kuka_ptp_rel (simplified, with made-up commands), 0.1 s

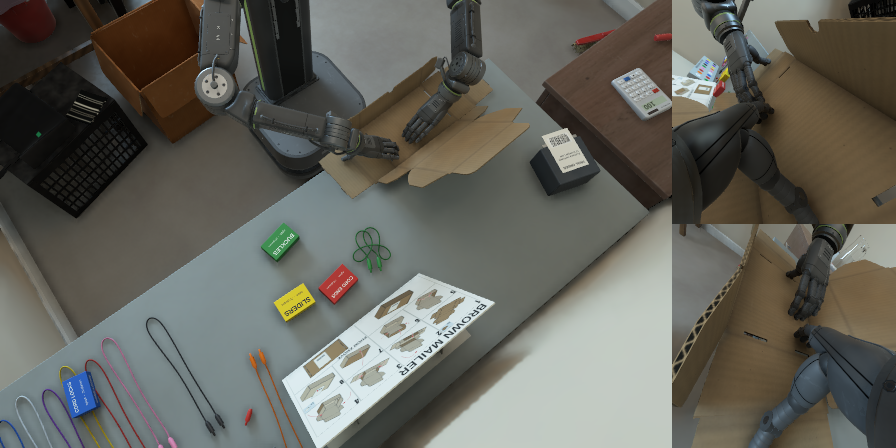R joints 66 45 -78 87 93 -50 -33, 557 -144 777, 1 0 -100, 40 91 1, 81, tips 13 -31 89, 18 110 89, 4 113 90, -11 111 88, -26 106 69. L joints 64 24 -69 69 94 -65 -53, 571 41 778, 1 -1 -100, -5 100 -1, 81, tips 13 31 88, 17 -111 90, 2 -112 90, -11 -111 87, -26 -105 69. Torso joints 624. Base. Camera 981 -598 1939, -26 21 -94, 60 80 1

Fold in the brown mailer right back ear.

R: PTP_REL {A1 -0.17, A2 0.16, A3 0.14, A4 0.07, A5 0.18, A6 0.31, A7 0.02}
L: PTP_REL {A1 -0.03, A2 0.06, A3 0.00, A4 0.12, A5 -0.02, A6 0.02, A7 0.06}
L: SET_middle({middle_x 1.0, middle_y 1.0, middle_z -0.1})
